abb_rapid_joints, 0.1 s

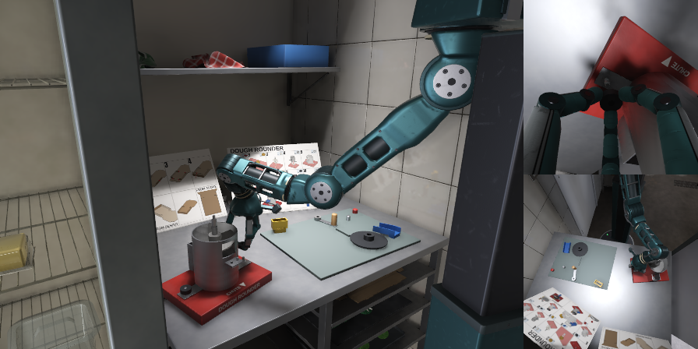R joints -49 37 64 -32 -109 -81, 428 343 101, -7 12 -99, -52 85 14, 24, tips 0 -20 151, 18 10 151, -18 10 152. Torso joints 759. Base. Camera -501 546 601, 92 -26 -29, -27 -96 -1
MoveAbsJ [-49.0,37.3,63.8,-32.4,-108.5,-80.9], vmax, fine, tool0;
g_MoveTo 23.9;
Set_thumb [0.0,-20.0,151.3];
Set_index [17.5,10.1,151.5];
Set_middle [-17.8,10.3,151.8];
Set_torso [758.9];
Set_base [0.0,0.0,0.0];

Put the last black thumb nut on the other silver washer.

MoveAbsJ [-48.9,37.2,63.2,-32.2,-107.9,-80.6], vmax, fine, tool0;
g_MoveTo 9.0;
Set_thumb [0.0,-13.3,148.4];
Set_index [8.3,4.6,146.9];
Set_middle [-7.7,4.5,146.9];
Set_base [0.2,0.0,0.0];
